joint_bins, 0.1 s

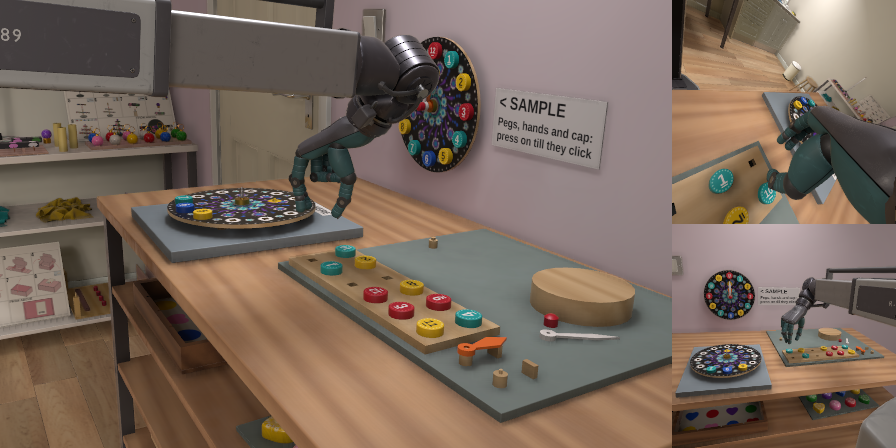R joints 3 85 211 35 -104 -117, 673 68 101, -1 4 -100, -45 89 4, 39, tips 15 20 122, 24 75 123, 6 74 123, -9 32 78, -18 32 70. Torso joints 705. Base. Camera 137 -738 350, 55 79 -27, 82 -57 2

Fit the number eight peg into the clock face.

135 127 131 127 128 127 107 128 128 128 128 128 128 128 128 128 128 128 128 128 128 128 128 128 128 128
